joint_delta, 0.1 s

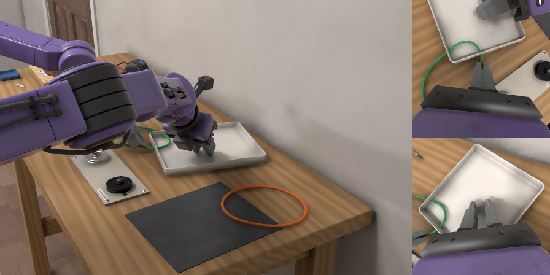R joints 95 -6 59 52 84 37 22, 682 120 23, 53 37 -77, 57 -82 0, 22. L joints 93 65 73 107 75 47 -13, 564 215 28, 42 -40 -82, -69 -73 0, 3. Torso joints 669. Camera 189 -762 522, 45 79 -43, 87 -50 -1

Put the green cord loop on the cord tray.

L515491506495508519496497
